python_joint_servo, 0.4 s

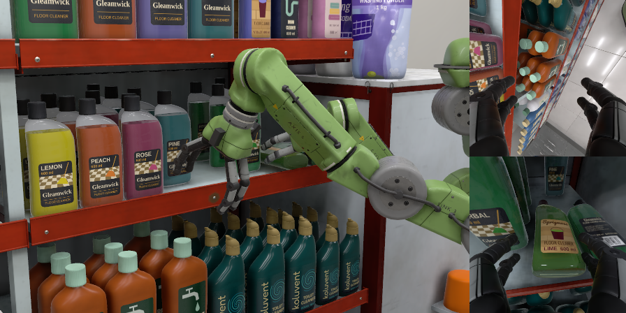R joints -4 -34 78 96 96 113 -97, 489 -351 1191, 55 -69 -46, -78 -63 1, 97, tips 18 -55 146, 18 57 146, -18 66 145, -18 -57 146. L joints -3 15 86 36 137 141 106, 626 117 1207, 43 -22 -88, -76 43 -48, 106, tips 18 61 147, 18 -61 147, -18 -61 147, -18 61 147. Torso joints 741. Camera 448 1215 1482, 11 -98 -19, -99 -11 0
right.servo_j([-0.074, -0.585, 1.366, 1.683, 1.669, 1.977, -1.692])
right.gripper.move(0.097)
right.move_thumb(0.018, -0.055, 0.146)
right.move_index(0.018, 0.057, 0.146)
right.move_middle(-0.018, 0.066, 0.145)
right.move_ring(-0.018, -0.057, 0.146)
left.servo_j([-0.060, 0.264, 1.499, 0.620, 2.390, 2.459, 1.852])
left.gripper.move(0.106)
left.move_thumb(0.018, 0.061, 0.147)
left.move_index(0.018, -0.061, 0.147)
left.move_middle(-0.018, -0.061, 0.147)
left.move_ring(-0.018, 0.061, 0.147)
torso.move(0.741)

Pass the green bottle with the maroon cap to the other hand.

right.servo_j([-0.071, -0.603, 1.297, 1.717, 1.706, 1.928, -1.616])
right.gripper.move(0.087)
right.move_thumb(0.018, -0.053, 0.146)
right.move_index(0.018, 0.050, 0.146)
right.move_middle(-0.018, 0.062, 0.146)
right.move_ring(-0.018, -0.050, 0.146)
left.servo_j([-0.060, 0.264, 1.500, 0.619, 2.389, 2.461, 1.851])
left.move_middle(-0.018, -0.062, 0.147)
